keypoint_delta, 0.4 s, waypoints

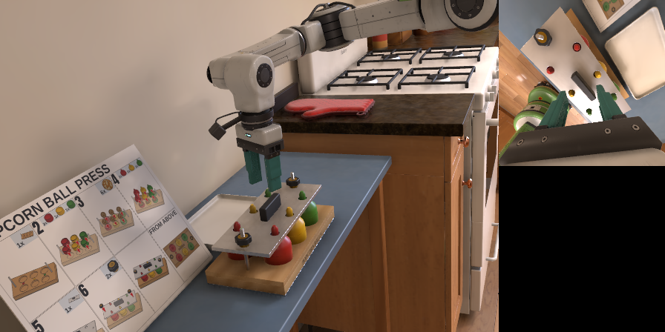R -28 429 1014, -1 100 0, -60 -1 80, 54. Base. Camera 598, -5 36 93, 99 14 0

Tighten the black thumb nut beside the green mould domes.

R523490553532500555473501444
